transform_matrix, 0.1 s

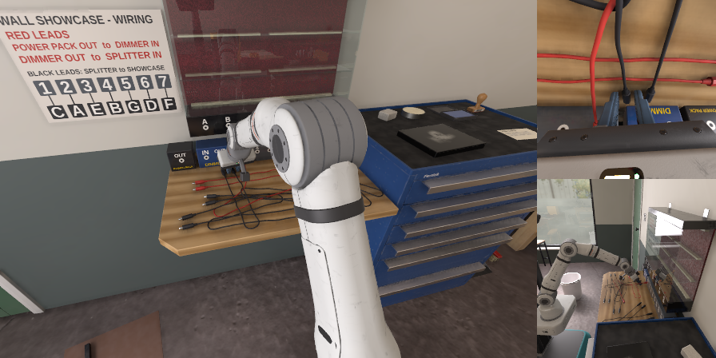R 714 187 16, 55 18 -82, -31 95 0, 23. Base. Camera 10 140 480, 80 -9 -59, -11 -99 0
matrix: -0.777 -0.314 0.545 0.714 -0.255 0.949 0.183 0.187 -0.575 0.003 -0.818 0.016; gripper: 0.023
base: 0.000 0.000 0.000

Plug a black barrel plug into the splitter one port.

matrix: -0.777 -0.314 0.545 0.714 -0.255 0.949 0.183 0.187 -0.575 0.003 -0.818 0.013; gripper: 0.000
